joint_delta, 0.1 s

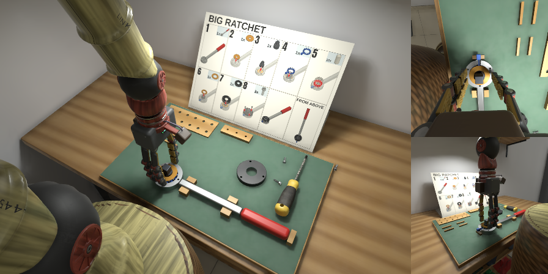R joints -14 -13 49 122 0 21 -73, 325 76 65, -1 0 -100, 100 -5 -1, 58. Torso joints 261. Camera 18 -244 654, 56 35 -75, 47 -88 -6

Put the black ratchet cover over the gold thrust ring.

R536474465510500550465500
